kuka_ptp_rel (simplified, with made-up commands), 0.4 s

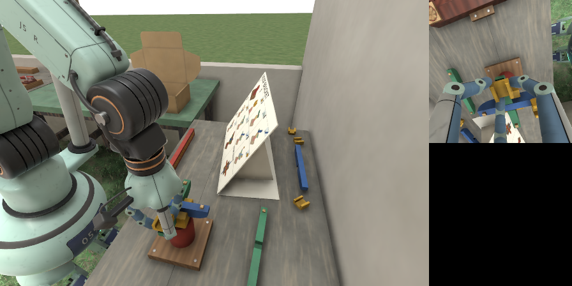R joints 10 -1 122 3 48 -144, 345 -58 162, 1 0 -100, -68 73 -1, 34, tips 0 -25 146, 22 12 146, -22 12 146. Torso joints 204. Base. Camera 513 -277 527, -22 79 -57, 97 25 -3

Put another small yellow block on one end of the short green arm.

GRIP(42.7)
SET_thumb({thumb_x 0.0, thumb_y -10.6, thumb_z 2.3})
SET_index({index_x 9.1, index_y 6.5, index_z 2.4})
SET_middle({middle_x -9.4, middle_y 7.2, middle_z 2.8})
